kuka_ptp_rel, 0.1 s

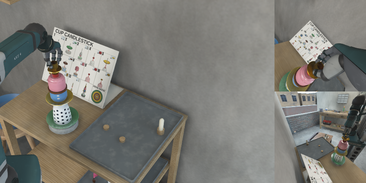R joints -72 -4 102 45 6, 195 468 350, -6 3 -100, 39 92 1, 19, tips 16 31 123, 24 64 124, 6 67 124. Torso joints 501. Base. Camera 422 -650 1121, 8 76 -64, 100 -9 3

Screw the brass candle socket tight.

PTP_REL {A1 0.36, A2 -0.82, A3 1.23, A4 -1.08, A5 5.67}
GRIP(4.6)
